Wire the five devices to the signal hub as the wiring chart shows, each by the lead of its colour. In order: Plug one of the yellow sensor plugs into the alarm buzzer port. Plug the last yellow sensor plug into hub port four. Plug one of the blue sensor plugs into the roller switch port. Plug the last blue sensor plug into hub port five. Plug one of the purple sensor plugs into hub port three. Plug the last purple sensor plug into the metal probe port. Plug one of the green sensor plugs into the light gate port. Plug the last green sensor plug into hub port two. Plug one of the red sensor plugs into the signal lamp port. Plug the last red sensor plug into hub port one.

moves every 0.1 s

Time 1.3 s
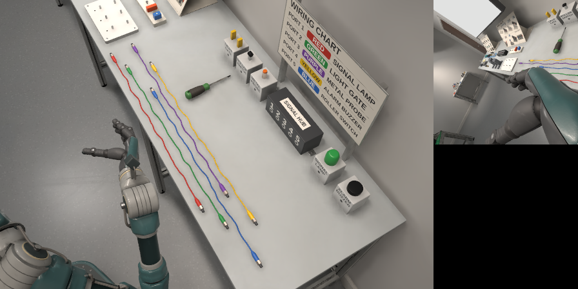C559 R428731397413508549549521585096t515488623i521606624m504606625r487607622l472604602e458791304

R498500500
Rm500498500
Ri498500500m500481499r500489501l500498501
R498499500i496500500m500456485r500458494l502476507
Ri495500500m502444462r502436467l506446496
Rm502458456r503448447l507438468
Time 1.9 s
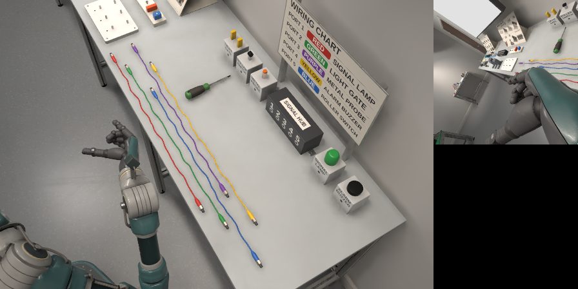C559 R428731397413508549549521585076t515488623i517605624m505553600r488551604l476564606e458791304

Ri498500500m502481468r502475456l504461454
Rl502488462
Rm500499494l500500484
Rm500500495r500501495l501500495
hold
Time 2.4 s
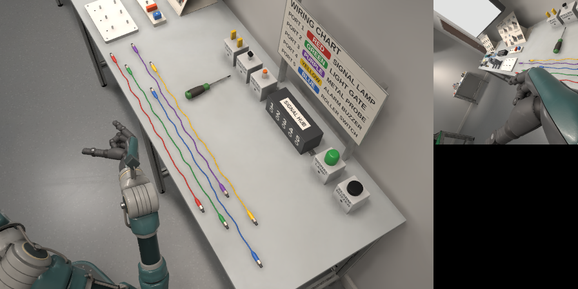C559 R428731397413508549549521585072t515488623i516605624m506543575r490540568l479538561e458791304

R498497501500500502500
R497494503500499506500l500501499e501499500
R497491505500498512500e501498499
R498489507500498517500e501497499
R500485510499497521500e503498500
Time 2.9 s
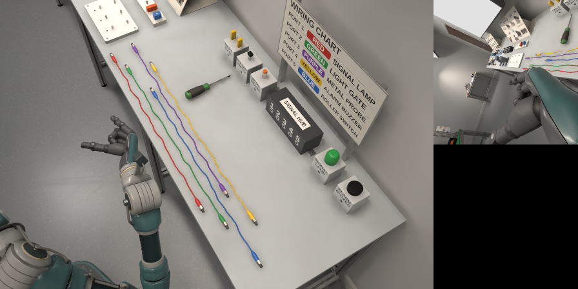C559 R428727399412491546542530586072t515488623i516605624m506543574r490540566l479539560e459790304

R501482512499497526500e503496501
R504480514498496531500e503496501
R509479516497496536500e503496501
R516479519495496541500e505495501
R523482521494496545500e505494501
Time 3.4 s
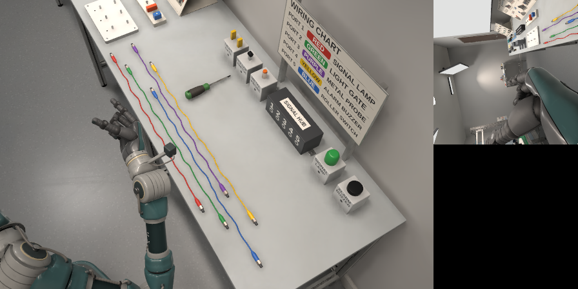C559 R433716406425449542515549586072t515488623i516605624m506543574r490540566l479539560e461787305

R531486524493496549500e505493501
R539491527492497552500e505492501
R547499530491498555500e505492503
R556511532490499558500e506492502
R563524532490501561500e506491501
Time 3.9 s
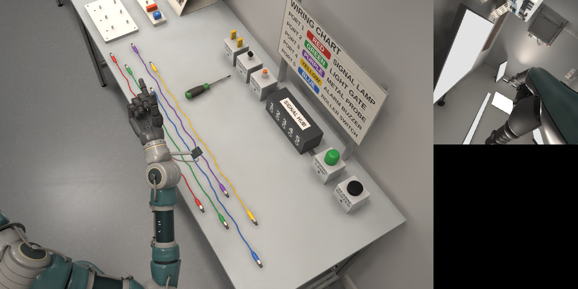C559 R461713422501414552456546577072t515488623i516605624m506543574r490540566l479539560e464783307

R569537530491503563500
R572550525492506564500
R573563518494510564500
R572573508496515562500e507488499
R568577498498520558500e507487501
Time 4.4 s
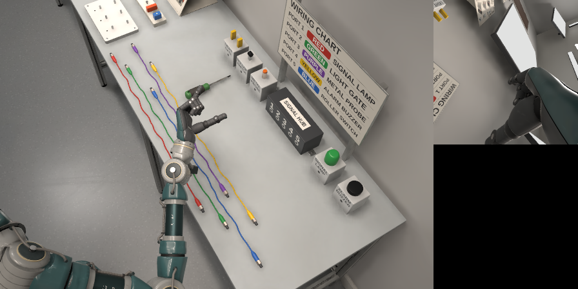C559 R501745432581469550446492584072t515488623i516605624m506543574r490540566l479539560e467779308

R563571487501525552500e507487503
R555562480503528545500e506489508
R546549475504530538500e506489511
R537538473503531532500e506489514
R528530472502531528500e505489517
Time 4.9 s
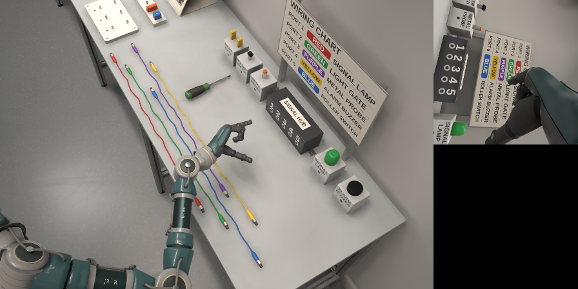C559 R527775419594534504508467594072t515488623i516605624m506543574r490540566l479539560e470773311

R520525472501530524500e504491518
R512521472501529521500e504489517
R506519472499527519500e504489516
R500515473499526517500e504489515
R496513474498524515500e503491514
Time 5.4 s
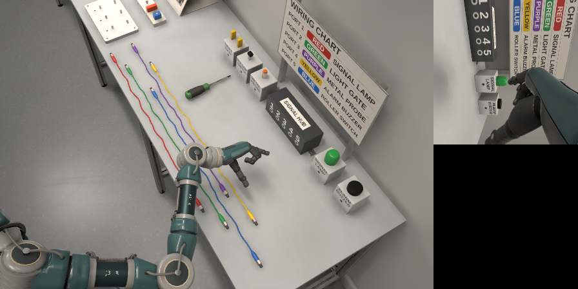C559 R532787403568564464560478577072t515488623i516605624m506543574r490540566l479539560e472768319

R493510476497522513500e502491513
R491507478497520512500e502491512
R490504481497518510500e501493511
R490502483497515508500e501494509
R490501486497512506500e501494507
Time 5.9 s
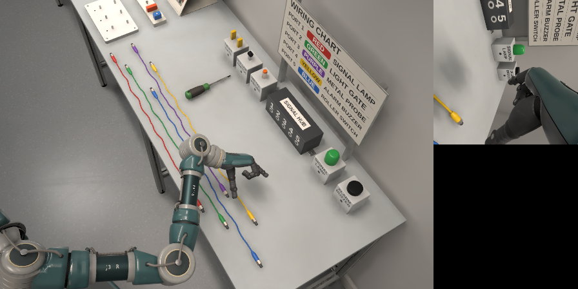C559 R527791392541572444583495555072t515488623i516605624m506543574r490540566l479539560e473764324

R491500490497509505500e501495506
R493499493498507504500e501495506
R495499496499505502500
R497499498
hold
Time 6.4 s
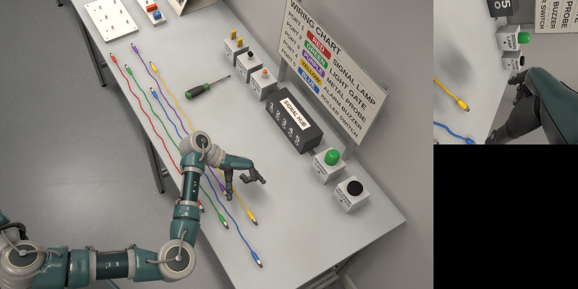C559 R524791389533572439588500547072t515488623i516605624m506543574r490540566l479539560e473762326

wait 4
R498498500
hold
hold
R498499500
hold
hold
R498501499
R498506499e500508500
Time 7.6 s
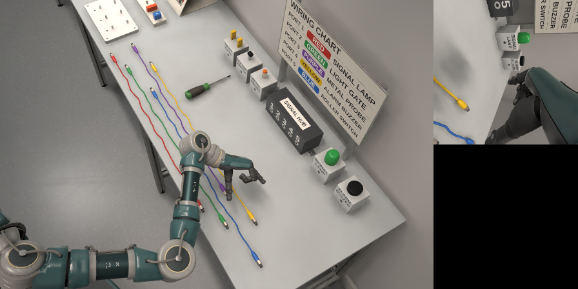C559 R524791389533572439588500547072t515488623i516605624m506543574r490540566l479539560e473762326

R499515500e500516500
R499522500e500523501
R499526500e499525501
R498526500e499525500
R498522500e500523500
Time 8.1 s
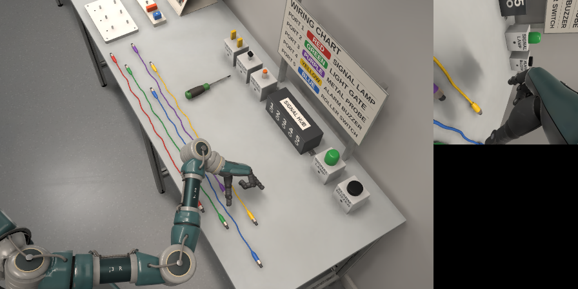C559 R524802389533572439588500547072t515488623i516605624m506543574r490540566l479539560e473772326

R498514500e501519501
hold
hold
hold
hold
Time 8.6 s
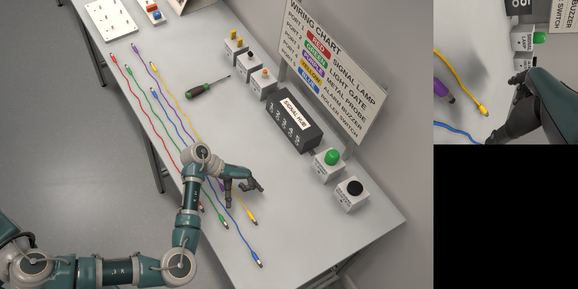C559 R524806389533572439588500547072t515488623i516605624m506543574r490540566l479539560e474777326

hold
R503504493t500501500i500499500
R506508487500499500500t500506502i500494502
R510512480t500511501i500489501
R512513478501499501500t500514501i499485499
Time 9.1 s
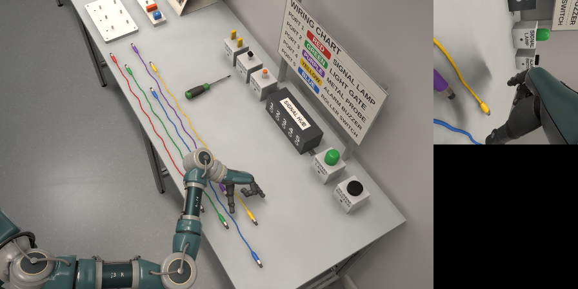C559 R527809385533572439588500548063t515493624i516600626m506543574r490540566l479539560e474778321

R510512481501499501500t500512498i500488496
R507508486t500509493i500490489
Rt500510487i501489484
R500500498t501510485i501489487
Rt501510488i501490493
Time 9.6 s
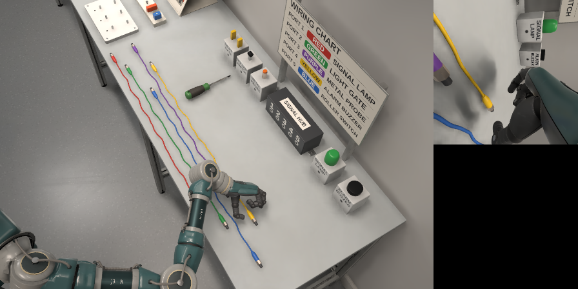C559 R530813379533573440587500549033t516512613i516578609m506543574r490540566l479539560e474778315

Rt501512493i501490498
Rt501510497i501495499
Rt500504499i500495500
hold
Rt500499500i500498500
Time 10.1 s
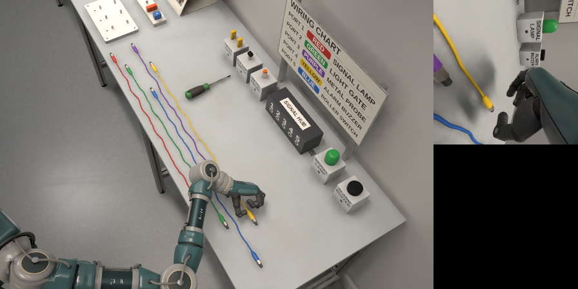C559 R530813379533573440587500549017t517523606i517568608m506543574r490540566l479539560e474778315

Rt500501500
Rt500503500
R499503498t499500500i500499500
R501511496500499499500t500502499i500496499m500500499r500500499l500500499
R501518495t500501500i500499500m500500501r500500499l501500500
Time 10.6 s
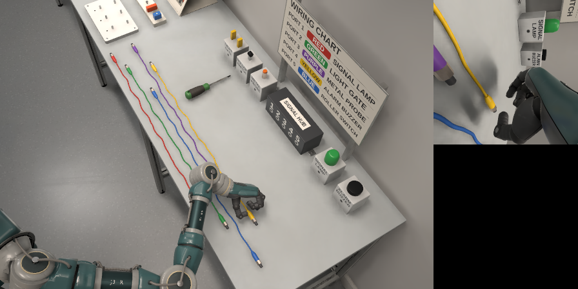C559 R531816378534573440587500549014t516525606i517566607m506543573r490540566l478539559e474779315

R500521496t501503499i501498499m500500499l500500499
R499519499t501501501i500502501m500500501r500500501l500500501
R499516500i500501500
R499510500
R499505499
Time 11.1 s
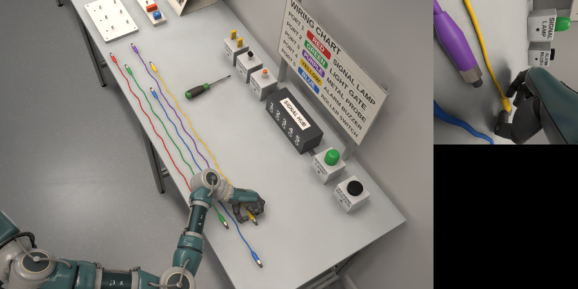C559 R531823378535573440587499549013t517527606i517567607m506543574r490540567l478539560e472782314

hold
Ri500501501
hold
Rt501501501i500500501
Rt501504501i500496501
hold
Rt501504500i500496501
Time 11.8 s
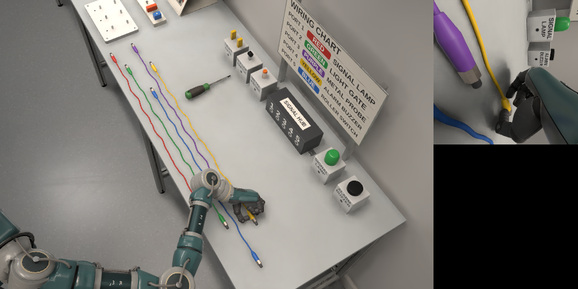C559 R532823378535573441587499549010t516529606i517565607m506543574r490540567l478539560e472782314

R497504499t501503500i500495500
hold
Rt501502500i501495500
Rt501502500i501495500
R497503499t501502500
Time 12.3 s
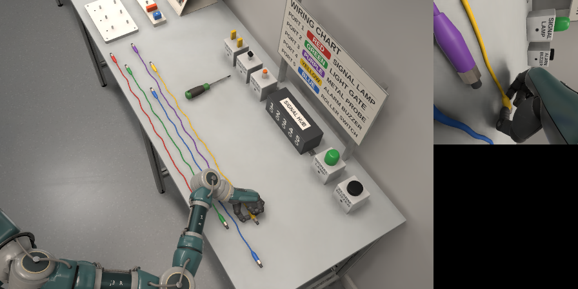C559 R532823378535573441587498549004t517533606i518561607m506543574r490540567l478539560e472782314

Rt501502500i501496500
R497502499t501500500i500499500r500500499
R497502499502500502500t501505497i501494497m500500498r500500498l501500498
R498502498506500504500t502511493i502488493m500500497r500500497
R498502498508500505500t502515492i503485492m500500497r500500497l501500497
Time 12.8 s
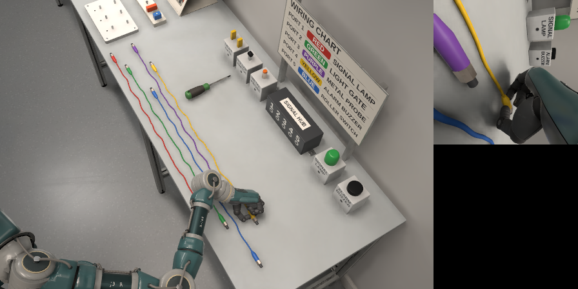C559 R531823378532577445587499549002t517535605i518560606m506543572r490540564l479539558e473782313

R498502499508500505500m500500497r500500497
R498501499505500503500m500500497r500500497l501500497
Rt502515492i503485492m500500497r500500497
Rm500500497r500500497l500500498
Rm500500497r500500497l500500498
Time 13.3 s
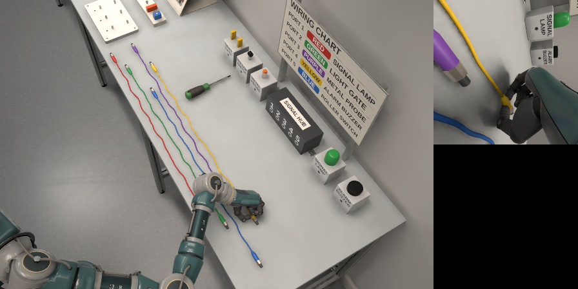C559 R531823378530581450587498549002t517535606i519560607m506543567r490540560l479539555e473782310

hold
R498498499m500500497r500501497l500501498
R498488499
R498474499500499501500t502514492m500501498l500501498e504487497
R499460499501497500500t502510495i502490494m500501498r500501499
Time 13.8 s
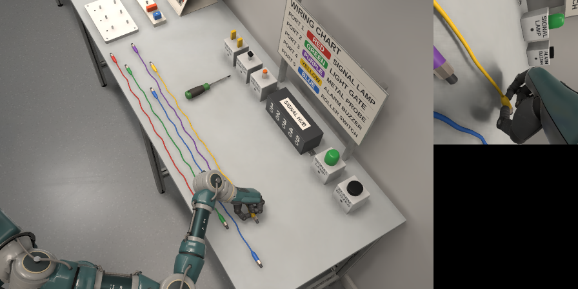C559 R531817378530581450587499550002t517535606i519559608m506544564r490541557l478541552e473780310

R498458498500493500500t501506497i501493496l500501499
R497470496500487500500m500501499r500501499l500501499
R496483494500482500500r499502499
R496492492500480500500
R496493493500480500500
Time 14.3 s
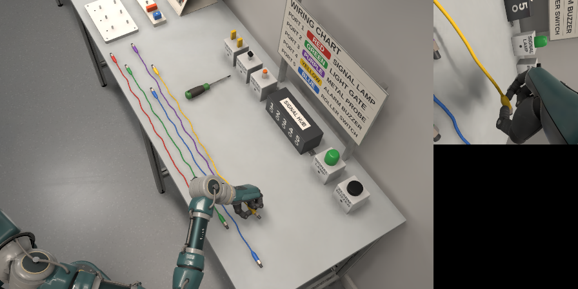C559 R531805376542581459570499571003t518534606i518559607m506545563r490543556l478542551e474773299

R496494494500480500500
R496494494500479500500
R496495493501479500500
R497495493501479501500t501509496i502491495
R497495493500480501500t501511495i502489494
